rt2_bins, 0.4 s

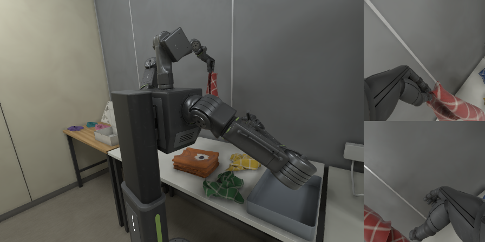R 508 -71 300, 24 97 0, 97 -24 0, 70, tips 12 -2 104, 18 80 105, 3 81 105, -11 81 102, -23 81 90. L 561 196 563, 6 -14 -99, -99 8 -7, 0, tips 12 -28 105, 18 -40 105, 3 -40 106, -11 -38 102, -24 -40 92. Base. Camera -357 -608 547, 60 76 -25, 77 -63 -6

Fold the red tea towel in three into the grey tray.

0 128 128 128 128 128 128 34 128 128 128 128 128 128 128 128 128 128 128 128 128 128 128 128 128 128 128 128 128 255 128 128 128 128 128 128 128 128 128 128 128 128 128 128 128 128 128 128
